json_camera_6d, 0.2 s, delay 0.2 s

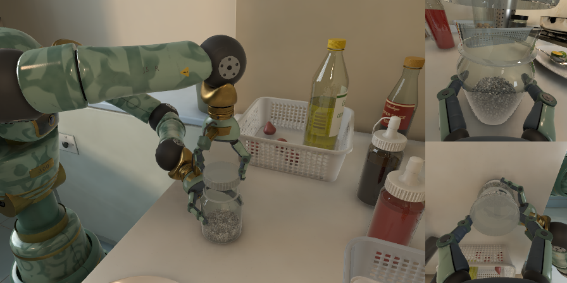R 14 47 465, 2 88 48, -94 -15 31, 53, tips 0 -34 96, 0 30 97. L 15 118 501, 58 52 -62, -81 30 -51, 63, tips 0 36 96, 0 -37 97. Camera 392, -2 -88 -48
{"right": {"position": [0.014, 0.047, 0.465], "rotation": [-0.345, 0.457, -0.820, -0.939, -0.151, 0.310], "gripper": 0.053, "thumb": [0.000, -0.034, 0.096], "index": [0.000, 0.030, 0.097]}, "left": {"position": [0.015, 0.118, 0.501], "rotation": [0.083, -0.799, -0.596, -0.809, 0.295, -0.509], "gripper": 0.063, "thumb": [0.000, 0.036, 0.096], "index": [0.000, -0.037, 0.097]}}

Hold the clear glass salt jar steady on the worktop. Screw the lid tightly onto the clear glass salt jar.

{"right": {"position": [0.013, 0.063, 0.474], "rotation": [-0.345, 0.457, -0.820, -0.938, -0.151, 0.311], "gripper": 0.038, "thumb": [0.000, 0.005, 0.082], "index": [0.000, -0.018, 0.068]}, "left": {"position": [0.015, 0.118, 0.501], "rotation": [0.083, -0.799, -0.596, -0.809, 0.296, -0.509], "gripper": 0.048, "thumb": [0.000, -0.001, 0.087], "index": [0.000, 0.016, 0.073]}}
